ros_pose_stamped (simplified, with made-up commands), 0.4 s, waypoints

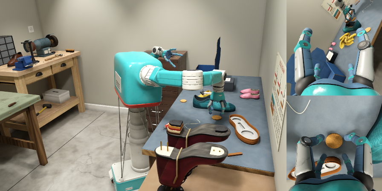R 372 -428 47, -1 0 -100, 100 4 -1, 67, tips 0 -40 123, 41 0 123, 0 40 123, -41 0 123. L 374 173 245, 33 -93 -16, -94 -31 -11, 126, tips 0 73 123, 73 0 123, 0 -73 123, -73 0 123. Base. Camera -372 -1543 668, 25 90 -36, 96 -29 -6
right_pose: {position: {x: 0.3723, y: -0.4279, z: 0.0466}, orientation: {x: -0.694, y: -0.720, z: 0.004, w: 0.002}}
right_gripper: {position: 0.0675}
right_thumb: {thumb_x: 0.0000, thumb_y: -0.0404, thumb_z: 0.1234}
right_index: {index_x: 0.0407, index_y: 0.0000, index_z: 0.1227}
right_middle: {middle_x: 0.0000, middle_y: 0.0404, middle_z: 0.1232}
right_ring: {ring_x: -0.0406, ring_y: 0.0000, ring_z: 0.1227}
left_pose: {position: {x: 0.3740, y: 0.1729, z: 0.2446}, orientation: {x: 0.595, y: -0.474, z: 0.550, w: 0.345}}
left_gripper: {position: 0.1261}
left_thumb: {thumb_x: 0.0000, thumb_y: 0.0727, thumb_z: 0.1231}
left_index: {index_x: 0.0728, index_y: 0.0000, index_z: 0.1231}
left_middle: {middle_x: 0.0000, middle_y: -0.0728, middle_z: 0.1231}
left_ring: {ring_x: -0.0728, ring_y: 0.0000, ring_z: 0.1231}
base: {forward: 0.0000, left: 0.0000, turn_left: 0.000}

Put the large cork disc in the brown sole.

right_pose: {position: {x: 0.3731, y: -0.4292, z: 0.0124}, orientation: {x: -0.694, y: -0.720, z: 0.004, w: 0.002}}
right_gripper: {position: 0.0679}
right_thumb: {thumb_x: 0.0000, thumb_y: -0.0407, thumb_z: 0.1234}
right_index: {index_x: 0.0410, index_y: 0.0000, index_z: 0.1228}
right_middle: {middle_x: 0.0000, middle_y: 0.0407, middle_z: 0.1232}
right_ring: {ring_x: -0.0409, ring_y: 0.0000, ring_z: 0.1228}
left_pose: {position: {x: 0.3740, y: 0.1729, z: 0.2445}, orientation: {x: 0.595, y: -0.474, z: 0.550, w: 0.345}}
base: {forward: -0.0001, left: 0.0000, turn_left: 0.000}
